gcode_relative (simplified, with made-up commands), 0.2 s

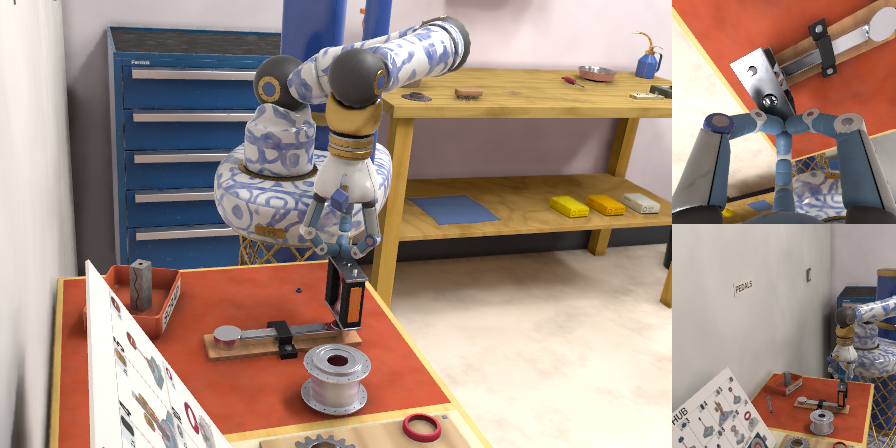R 484 214 117, 0 0 -100, -42 -91 0, 4, tips 0 -10 132, 9 6 132, -9 5 132. Base. Camera 1398 366 555, -91 -16 -39, -21 97 9

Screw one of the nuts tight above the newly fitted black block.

G91 G1 X0.0 Y0.0 Z0.0 A0.0 B-0.1 C-23.1 S0.0
M100 (thumb) 0.0 -1.4 0.8
M100 (index) 1.2 1.9 1.1
M100 (middle) -1.7 1.5 1.0
